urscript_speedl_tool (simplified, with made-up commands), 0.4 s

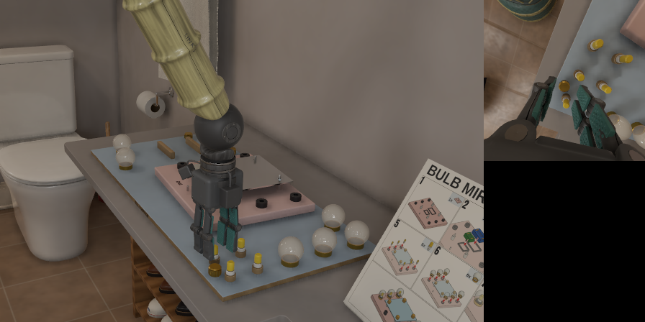R -27 571 991, 0 100 0, 79 0 61, 40. Camera 652, 1 38 93, 100 -4 0

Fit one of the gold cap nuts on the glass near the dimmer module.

speedl(in_tool([-0.002, 0.013, 0.007, 0.00, 0.00, 0.00]), a=5)
rq_move(164)
